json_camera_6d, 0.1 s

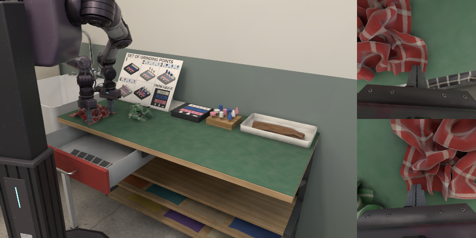R -369 -49 1594, -2 92 38, -92 -16 35, 1. L -445 8 1452, -2 93 37, 64 30 -71, 0. Base. Camera 1404, 2 -92 -38
{"right": {"position": [-0.369, -0.049, 1.594], "rotation": [-0.387, 0.348, -0.854, -0.922, -0.162, 0.352], "gripper": 0.001}, "left": {"position": [-0.445, 0.008, 1.452], "rotation": [0.767, -0.228, 0.600, 0.641, 0.298, -0.707], "gripper": 0.000}, "base": [0.000, 0.000, 0.000]}

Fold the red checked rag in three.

{"right": {"position": [-0.371, -0.047, 1.595], "rotation": [-0.387, 0.347, -0.855, -0.922, -0.166, 0.350], "gripper": 0.005}, "left": {"position": [-0.448, 0.009, 1.456], "rotation": [0.766, -0.227, 0.602, 0.642, 0.305, -0.703], "gripper": 0.005}, "base": [0.000, 0.000, 0.000]}
